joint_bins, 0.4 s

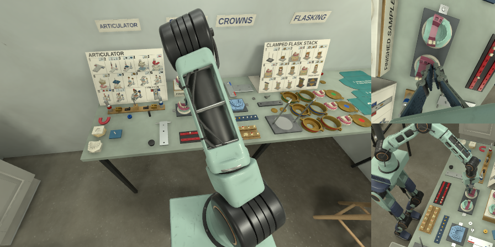R joints -21 49 -26 83 24 53 47, 605 45 72, 1 1 -100, -85 -52 -1, 5. Torso joints 395. Base. Camera -5 127 674, 61 -7 -79, -11 -99 0

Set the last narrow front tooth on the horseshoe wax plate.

128 129 129 128 128 126 128 17 128 128 128 128
